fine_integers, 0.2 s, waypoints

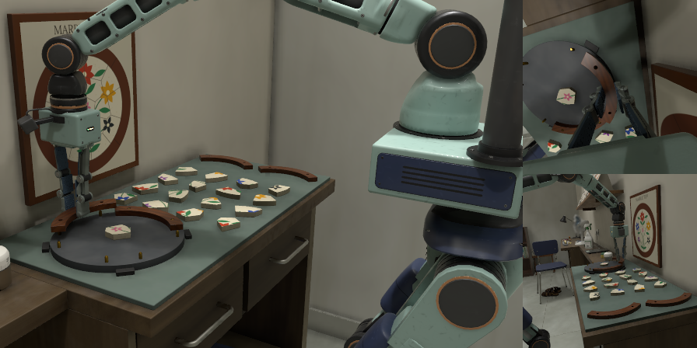R 640 237 66, 0 0 -100, 100 -1 0, 24. Base. Camera -116 1009 468, 41 -86 -31, -90 -44 4
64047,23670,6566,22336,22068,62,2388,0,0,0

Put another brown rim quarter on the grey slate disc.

64304,23993,6166,22292,22107,58,1428,-1,1,0
